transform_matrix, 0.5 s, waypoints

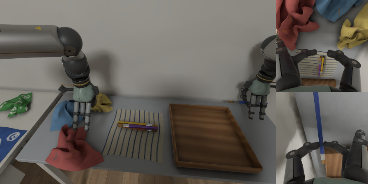R 657 -487 66, -1 1 -100, -100 0 1, 7, tips 0 -15 128, 23 92 138, 0 10 130, -23 92 138. L 512 245 107, 0 1 -100, 100 -2 0, 24, tips 0 22 129, 23 -101 131, 0 -20 130, -23 -102 129. Base. Camera 140 7 550, 75 7 -66, 9 -100 0
right matrix: 0.004 -1.000 -0.008 0.657 -1.000 -0.004 0.005 -0.487 -0.005 0.008 -1.000 0.066; gripper: 0.007; thumb: 0.000 -0.015 0.128; index: 0.023 0.092 0.138; middle: 0.000 0.010 0.130; ring: -0.023 0.092 0.138
left matrix: 0.017 1.000 -0.001 0.512 1.000 -0.017 0.009 0.245 0.009 -0.002 -1.000 0.107; gripper: 0.024; thumb: 0.000 0.022 0.129; index: 0.023 -0.101 0.131; middle: 0.000 -0.020 0.130; ring: -0.023 -0.102 0.129
base: 0.000 0.000 0.000

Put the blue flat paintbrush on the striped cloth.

right matrix: 0.004 -1.000 -0.013 0.630 -1.000 -0.004 0.006 -0.401 -0.006 0.013 -1.000 0.098; gripper: 0.000; thumb: 0.000 -0.012 0.127; index: 0.023 0.093 0.137; middle: 0.000 0.005 0.128
left matrix: 0.017 1.000 -0.001 0.512 1.000 -0.017 0.009 0.245 0.009 -0.001 -1.000 0.107; index: 0.023 -0.103 0.128
